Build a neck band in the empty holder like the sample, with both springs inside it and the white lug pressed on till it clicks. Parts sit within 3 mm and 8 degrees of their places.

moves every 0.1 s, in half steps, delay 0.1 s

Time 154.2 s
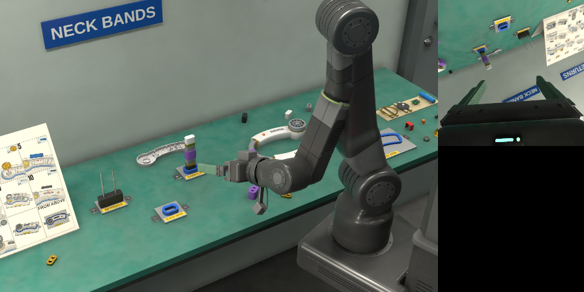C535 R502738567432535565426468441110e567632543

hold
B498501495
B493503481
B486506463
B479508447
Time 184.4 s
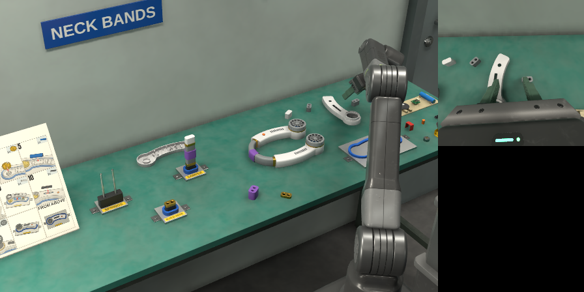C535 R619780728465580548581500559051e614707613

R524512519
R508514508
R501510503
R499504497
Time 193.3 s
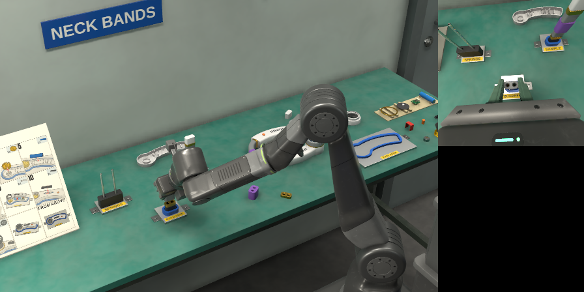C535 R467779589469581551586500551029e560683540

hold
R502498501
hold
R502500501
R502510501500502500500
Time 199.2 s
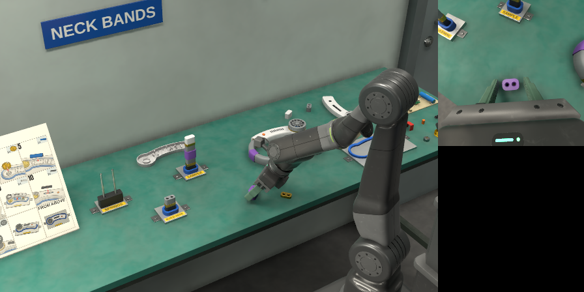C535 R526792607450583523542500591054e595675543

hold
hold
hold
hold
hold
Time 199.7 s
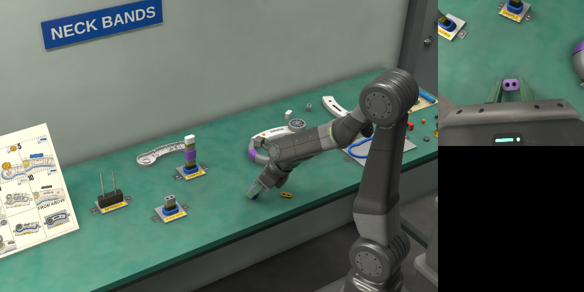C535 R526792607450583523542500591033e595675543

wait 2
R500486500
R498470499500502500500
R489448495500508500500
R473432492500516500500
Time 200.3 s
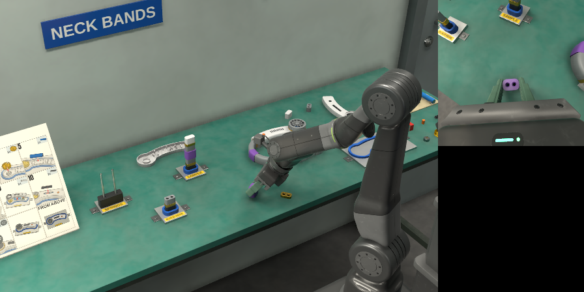C535 R526788607450583524544500590033e599674540

R454428486500522500500
R435436480500524500500
R419458475500526500500
R409480473500526500500
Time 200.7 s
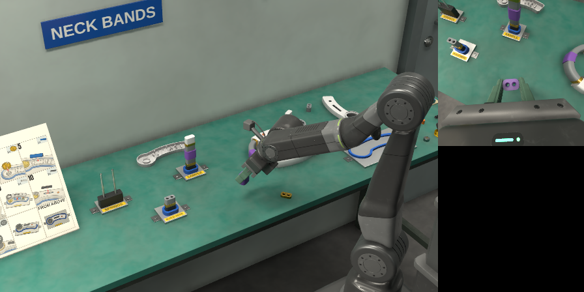C535 R515773604455584531557500582033e600674538

R406494471500526500500
R406498471501526503500
R406498471501526503500
R406498469499524502500
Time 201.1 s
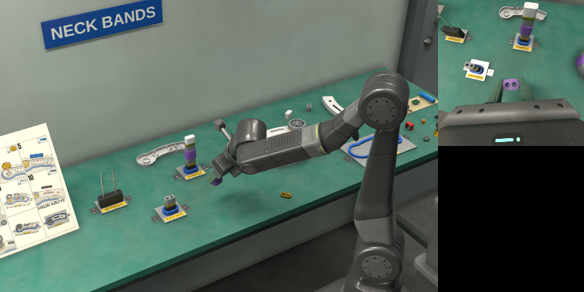C535 R495772598462583540572499570033e585676541

R408496470499524502500
R412496472499524502500
R425498476500520500500
R443498481500514500500
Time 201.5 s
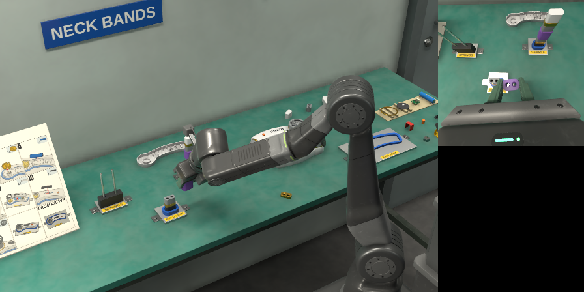C535 R475771591469583546583500556033e568680541

R464502488499510502500
R479508493499506502500
R491510496
R499508497
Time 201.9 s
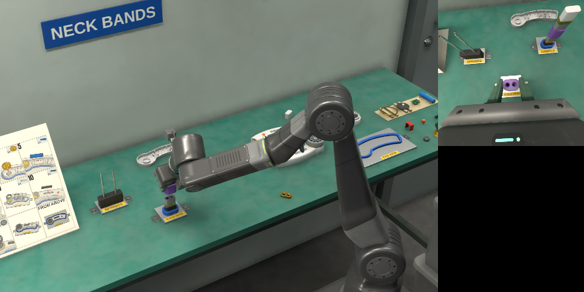C535 R468773589473583548586500550033e562682540

R503504499500500500500
hold
hold
hold
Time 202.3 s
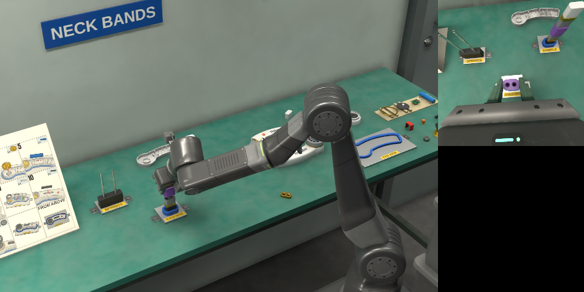C535 R468774589473583548586500550033e562683540

hold
hold
R504498502
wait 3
R502508501
R504518502
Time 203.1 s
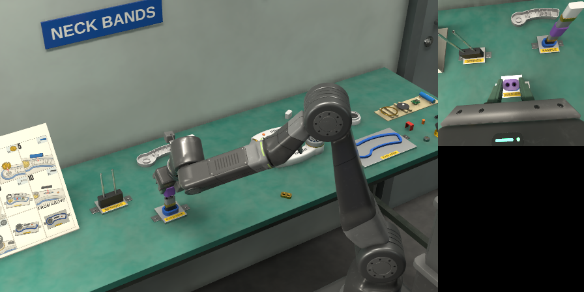C535 R468774589473583548586500550033e562683540

R504516502
R502508501
R502504501
R502502501497500501517
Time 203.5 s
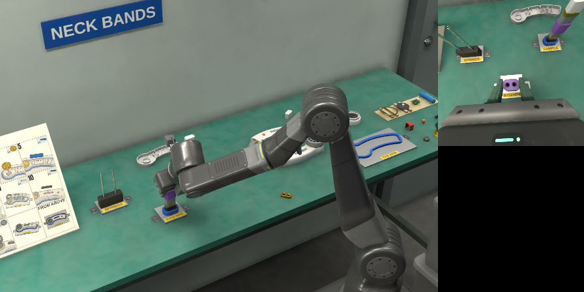C535 R468777589473583548586500550033e561683541

hold
R502500501500500500500
hold
hold
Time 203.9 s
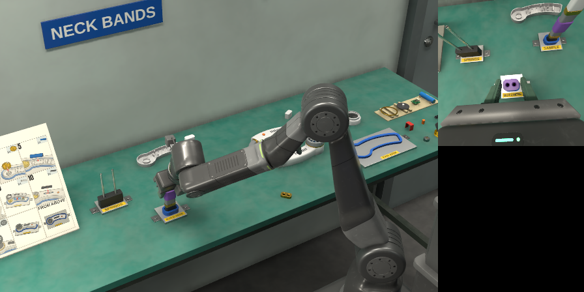C535 R468777589473584547587500550050e560683541

hold
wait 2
R504476495
R507452494500502500486
R516432507500506500500
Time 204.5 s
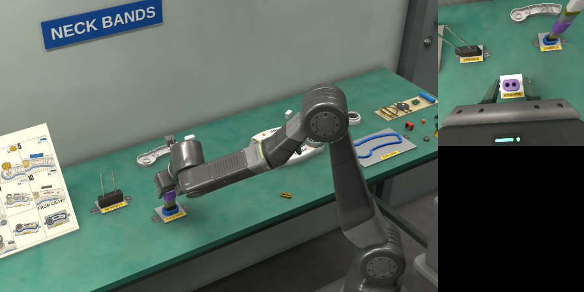C535 R468774589473584547586500550050e563682540

R530430526500510500500
R548454554502512501500
R563484574502514501500
R571504586502514501500
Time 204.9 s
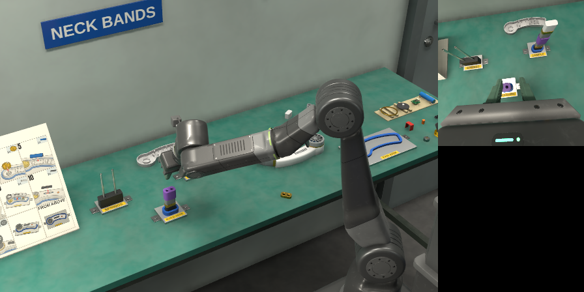C535 R476763597476583550590500544036e571679542

R573508587500512500500
R572510584500512500500
R572510584502512501500
R572510584502512501500
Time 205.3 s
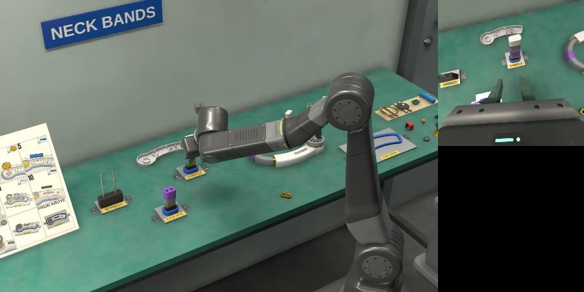C535 R491765615480583552594500535036e576678546

R572510584502512501500
R571508586502514501500
R571510586503514499500
R572510584503512499500
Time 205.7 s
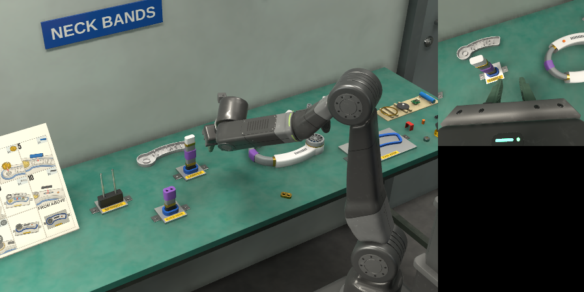C535 R506767633485583554596501527036e578678551

R572510584501512498500
R570508584500512500500
R570510584502512501500
R572508584502512501500
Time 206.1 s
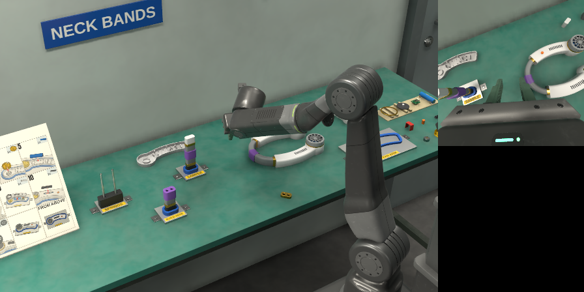C535 R519770649489583555598500519036e579679556

R572510584503514499500
R570508584503514499500
R570510584503512499500
R572508584502512501500
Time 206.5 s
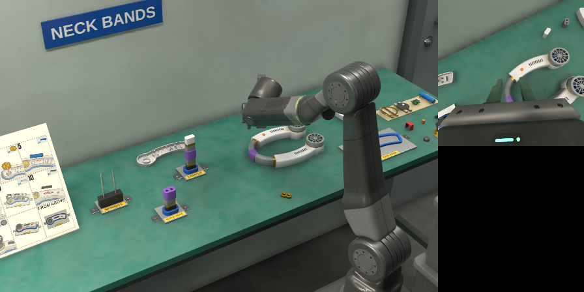C535 R536772669495582557600500509036e579682567

R570510584502512501500
R571508582503512499500
R571510582503512499500
R571508582502512501500
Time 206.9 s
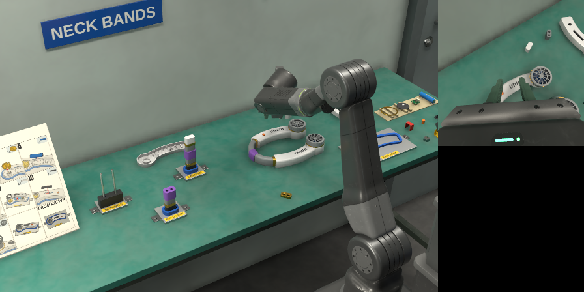C535 R551774687500582558600500500036e580686578

R570508584500512500500
R570508584501514498500
R570510584503514499500
R571510582503512499500
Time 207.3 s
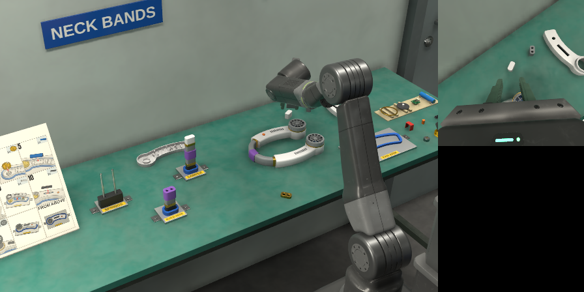C535 R566777705505581558600500491036e581692592

R570508579503512499500
R560506568503510499500
R548506554502508501500
R530510535502506501500
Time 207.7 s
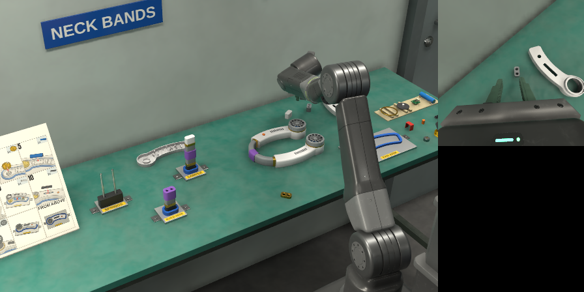C535 R579779721510581558599500483036e584700603

R518516519
R506516507501502498500
R502510501
hold
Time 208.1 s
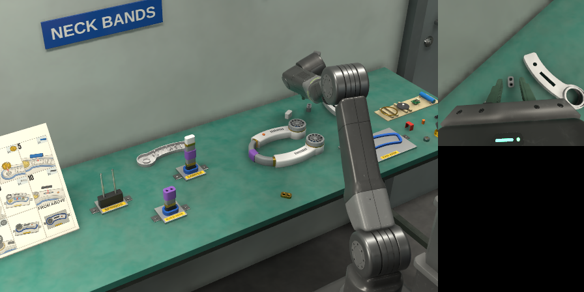C535 R583783726512581558598500481036e584702606

hold
R499498497
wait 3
R499498497
R498498495
hold
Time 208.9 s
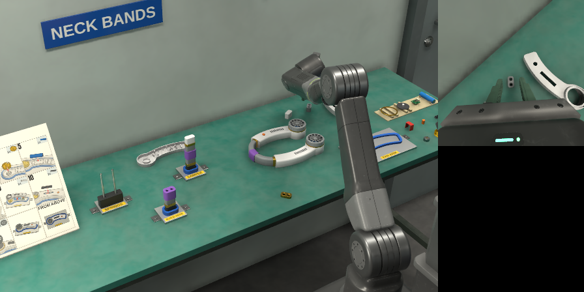C535 R583783725512581558598500481036e584702606

hold
hold
R500510504
R500522509
R501532512
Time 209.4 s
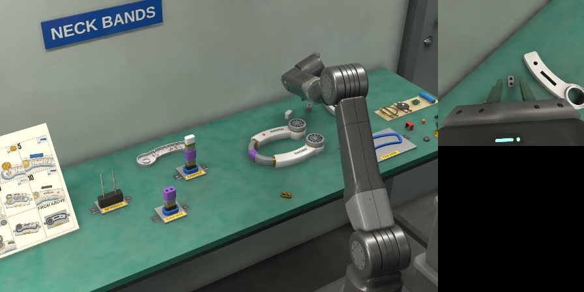C535 R583784726512581558598500481036e584704607

R500534509
R500528504
R502520501
hold
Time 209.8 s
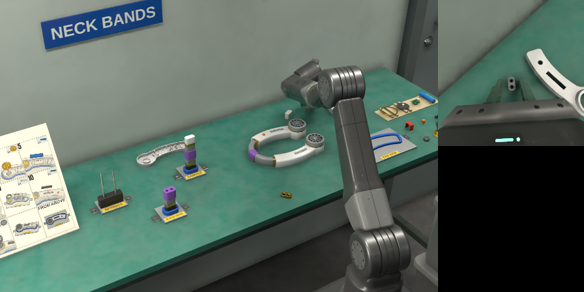C535 R583791728512581558598500481036e583706610

R501502498
R499498497
R499498497500500500464
hold
hold
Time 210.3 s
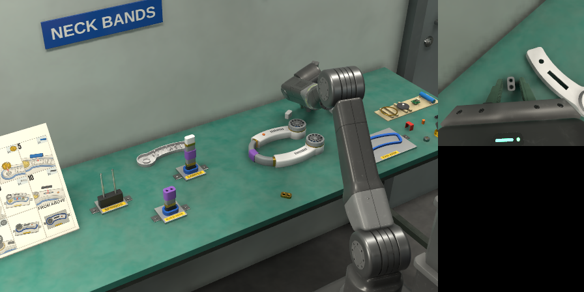C535 R583792728512581558598500481036e583707611

hold
hold
hold
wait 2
R501484498
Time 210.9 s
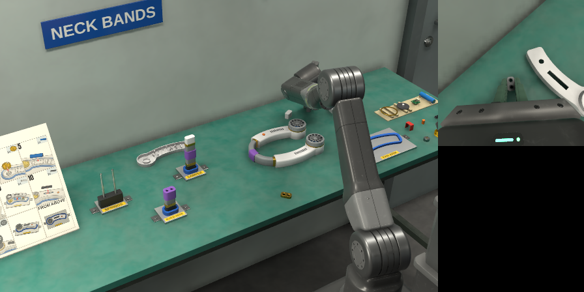C535 R583792728512581558598500481015e583707611

R499468497502498501500
R492454492502488501500
R483448484500476500500
R464450462500468500500
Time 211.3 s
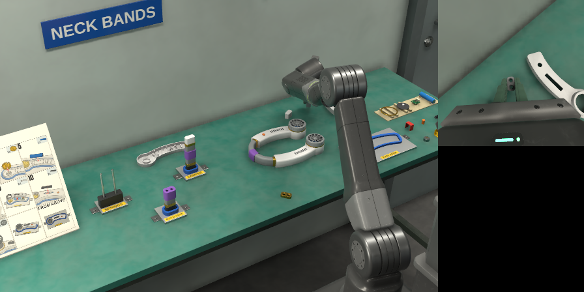C535 R581784727506580559599500489015e584703607

R448458440500464500500
R435472425500462500500
R431484419498462499500
R430490416498464499500
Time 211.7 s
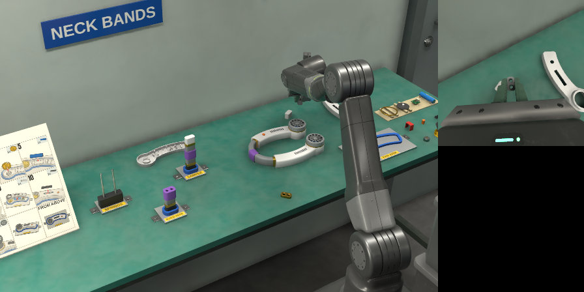C535 R570778715493580559599500513015e585695597

R428490416499464502500
R430490416499462502500
R430490416500462500500
R430490416500464500500
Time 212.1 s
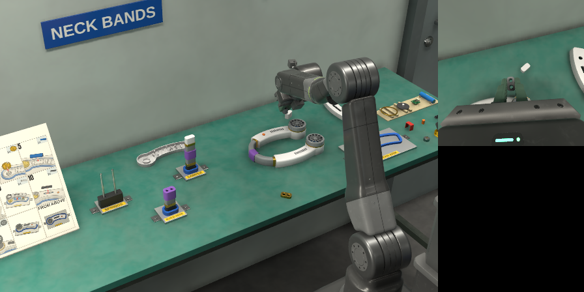C535 R553776695475580554591500542015e584687582

R430490416498464499500
R430488416498462499500
R431488415499462502500
R432488415499462502500
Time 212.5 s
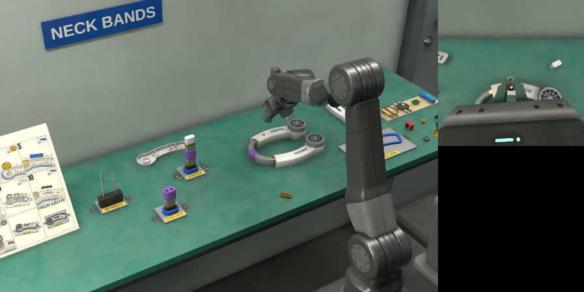C535 R538774677462580546576499565015e584682572

R432490415500462500500
R431490415500464500500
R431490413498464499500
R433490414497462501500
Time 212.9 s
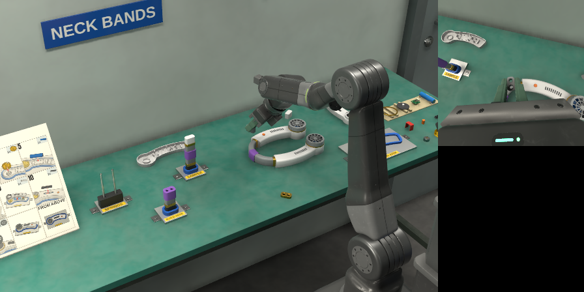C535 R523772660452581534556499583015e584680565

R433490414499462502500
R435490414500462500500
R435490414500464500500
R435488414499464502500
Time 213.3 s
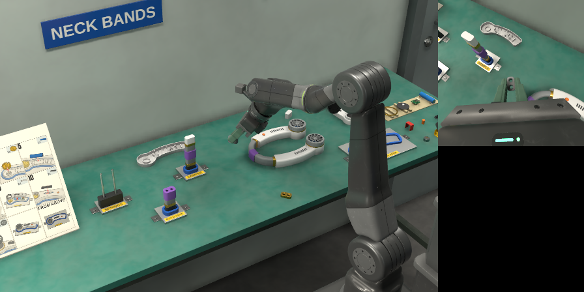C535 R509770642444581519531499595015e583679559

R433488414499462502500
R435490414500462500500
R435490414500464500500
R437490415500464500500
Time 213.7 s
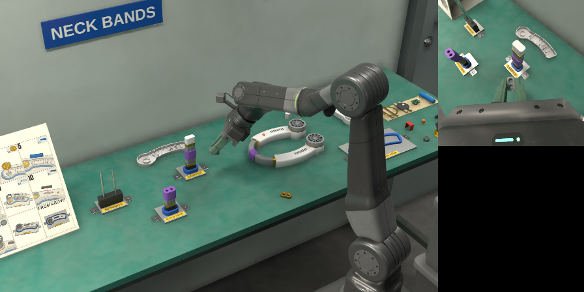C535 R495768623441581504505499600015e581678556

R438490413497462501500
R438490413497462501500
R438488413500464500500
R438490413500464500500
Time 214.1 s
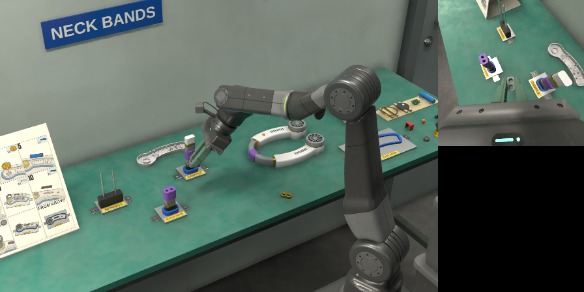C535 R481766605443581487478499597015e576679554

R441490417499464502500
R448492429499468502500
R460492443499474502500
R474500460500482500500
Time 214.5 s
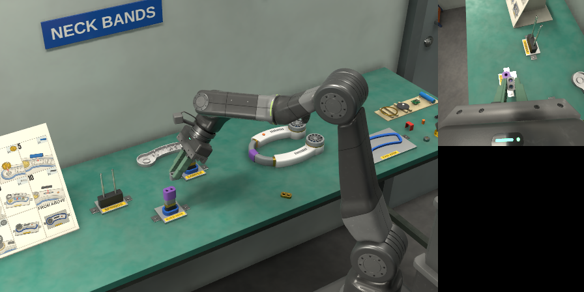C535 R471765591446581475458499591015e572681554

R486504476500488500500
R496508489500492500500
R501510498
hold
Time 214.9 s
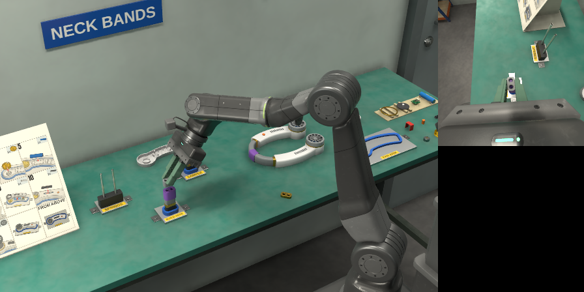C535 R467767587449581471450500587015e568682554

hold
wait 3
R504498502
hold
hold
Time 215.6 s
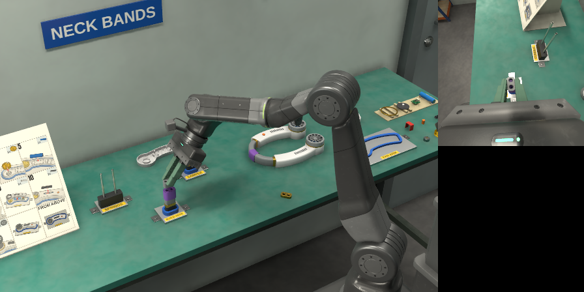C535 R468767587449581471450499587015e568682554

hold
R503510499500498500500
R502520501
R502518501
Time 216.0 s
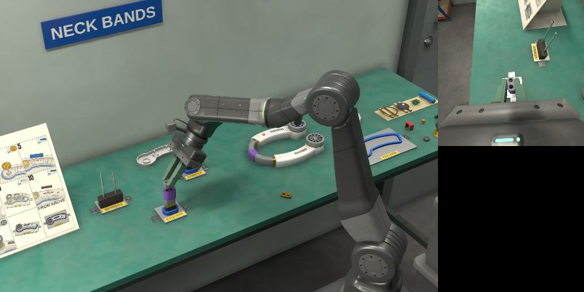C535 R468769587449581470449500586015e567682555

R503508499
R503504499
R503502499500500500517
hold
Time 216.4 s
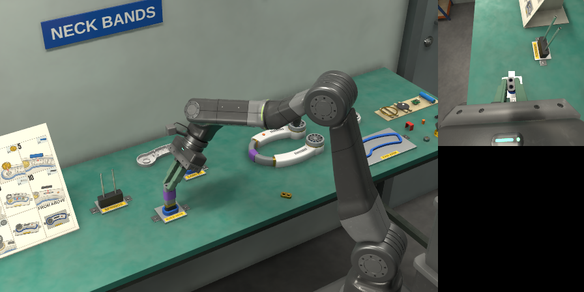C535 R468771587449581470449500586015e566683555

hold
hold
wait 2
R504482502
R511468505500502500505
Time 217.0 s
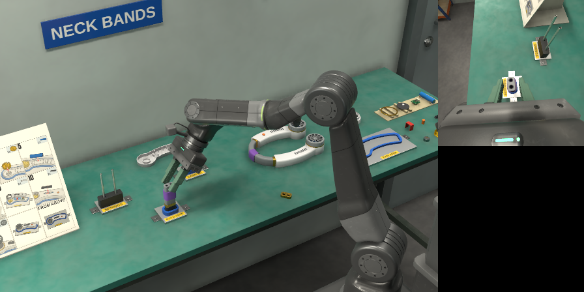C535 R468771587449581470449500586032e567682555

R537470510500510500500
R563482515500520500500
R588498519501528498500
R600514522501530498500
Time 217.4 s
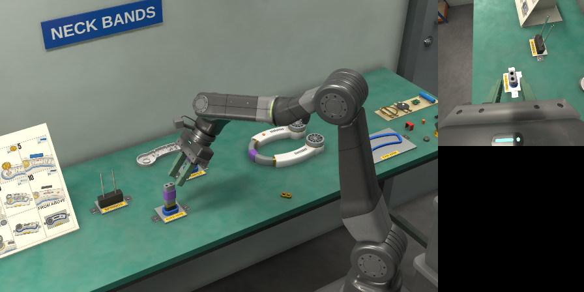C535 R477766590447581476458500591037e577678551

R604520522501530498500
R606522523501532498500
R607522521501532498500
R607522521501530498500
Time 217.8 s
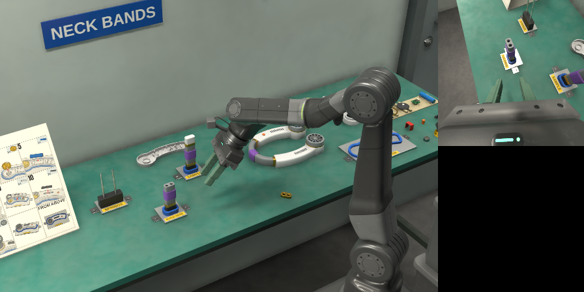C535 R499770595443581489480500598037e592675544

R604522522500530496500
R604522522500530496500
R606522523502532496500
R606522523501532498500
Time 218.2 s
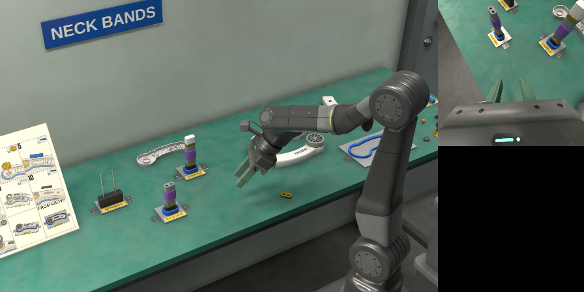C535 R518775598443582500500500600037e601674538

R604522522499530497500
R602522521499530497500
R590520518500526496500
R571518516501520498500
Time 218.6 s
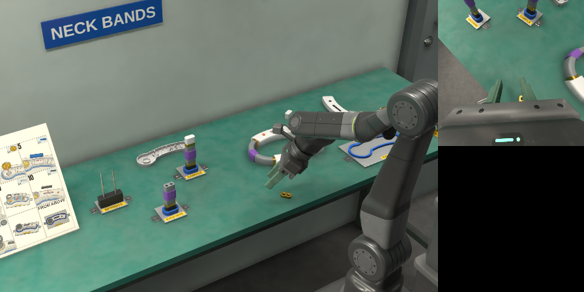C535 R543780603446583514525500597037e609675528

R545518511501514498500
R524522506499508497500
R507518503499504497500
R501514503
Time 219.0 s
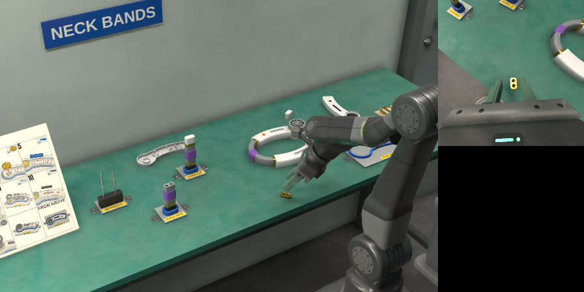C535 R552784605448584518533500594037e608675529

R500506500
hold
hold
hold
hold
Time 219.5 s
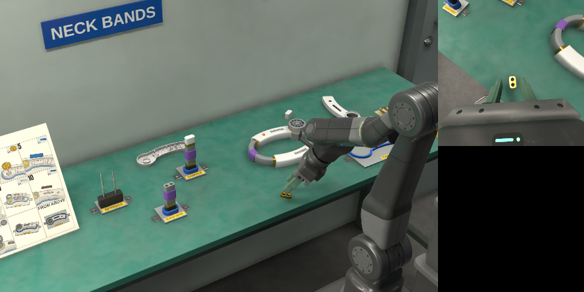C535 R552785605449584518534500594037e608675529

R497500501
hold
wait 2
R497516503
R492532508
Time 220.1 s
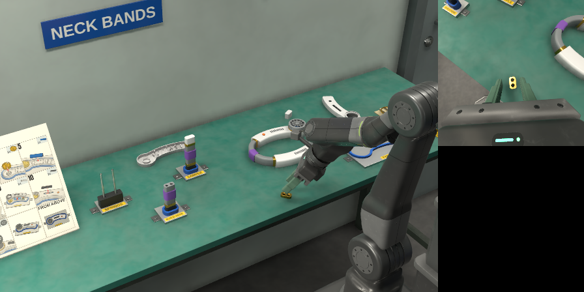C535 R552785605449584518534500594037e607674531

R492536508500498500500
R496528505
R497516501
hold
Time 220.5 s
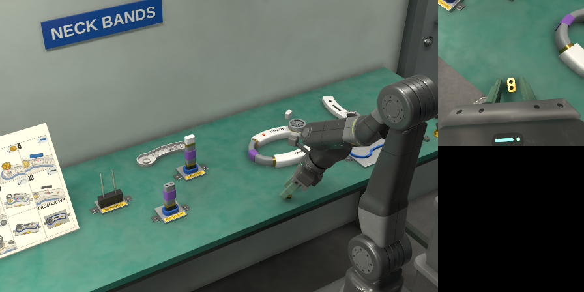C535 R550792607448584518533500594037e603674537

hold
R501498498500500500463
hold
R500500500
